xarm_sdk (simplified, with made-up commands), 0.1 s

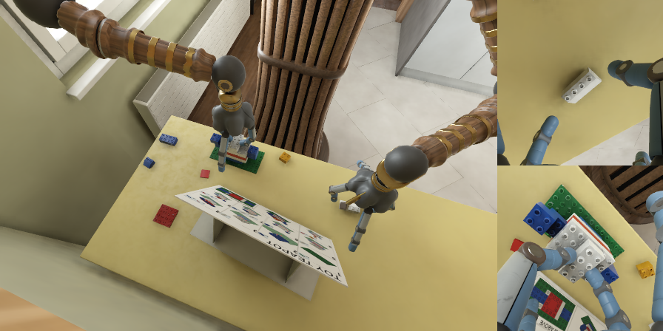R 383 -107 812, 0 0 -100, 2 100 0, 24, tips 0 -20 178, 116 0 177, 0 24 178, -116 0 177. L 440 331 749, 0 0 -100, 7 -100 0, 106, tips 0 63 179, 146 0 158, 0 -63 179, -146 0 157. Base. Camera 785 94 1493, -43 -16 -89, -35 94 0
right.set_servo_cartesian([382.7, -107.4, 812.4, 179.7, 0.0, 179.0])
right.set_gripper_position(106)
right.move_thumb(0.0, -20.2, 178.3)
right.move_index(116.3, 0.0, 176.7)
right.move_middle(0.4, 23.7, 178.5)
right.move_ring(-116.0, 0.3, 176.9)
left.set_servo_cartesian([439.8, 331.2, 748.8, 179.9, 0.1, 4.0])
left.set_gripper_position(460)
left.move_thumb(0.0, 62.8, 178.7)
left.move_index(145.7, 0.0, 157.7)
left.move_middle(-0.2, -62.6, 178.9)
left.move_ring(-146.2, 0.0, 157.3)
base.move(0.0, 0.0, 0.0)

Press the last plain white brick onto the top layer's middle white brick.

right.set_servo_cartesian([380.7, -108.0, 809.9, 179.6, -0.1, 179.0])
right.set_gripper_position(41)
right.move_thumb(0.0, 8.3, 159.6)
right.move_index(116.2, 0.0, 176.8)
right.move_middle(0.2, -17.1, 148.7)
right.move_ring(-115.9, 0.3, 177.0)
left.set_servo_cartesian([439.7, 331.2, 749.0, 179.9, 0.1, 4.0])
left.move_thumb(0.0, 62.4, 178.9)
left.move_index(145.6, 0.0, 157.7)
left.move_middle(-0.1, -62.8, 179.1)
left.move_ring(-146.1, 0.0, 157.5)
base.move(-0.1, 0.0, 0.0)
